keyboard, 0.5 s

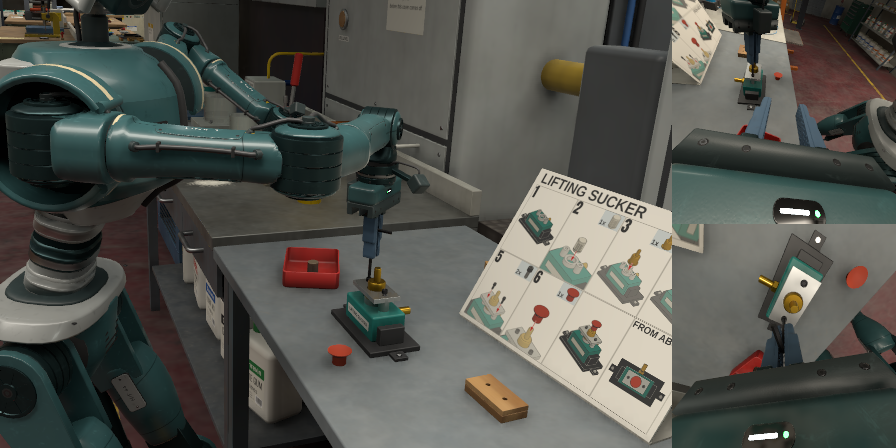R 79 408 1121, 0 100 1, -47 1 -88, 4. L -61 346 1308, 22 35 -91, -97 0 -23, 36. Base. Camera 547, 1 31 95, 100 -5 0

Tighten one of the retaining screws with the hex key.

R> r2 q5 x4
